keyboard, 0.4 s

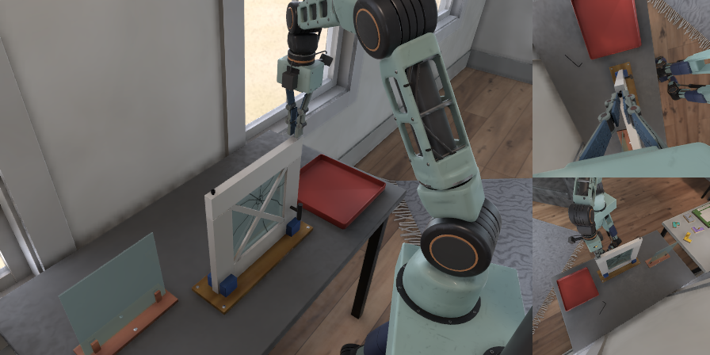R 88 567 948, -1 100 1, 78 1 -62, 8. Base. Camera 934, 1 61 79, 100 -2 0

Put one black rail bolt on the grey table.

> d1 r48 x8
